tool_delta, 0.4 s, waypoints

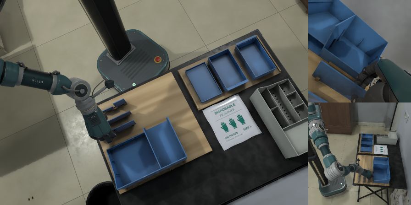R -261 947 179, 5 99 -11, 42 -12 -90, 13, tips 15 33 124, 23 61 125, 6 60 126, -10 40 66, -21 39 60. Base. Camera 1004, -10 95 29, 99 10 0

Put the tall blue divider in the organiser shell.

R499500503500500500487t500506500i500492500m500490500r500500500l500500500 B500500500
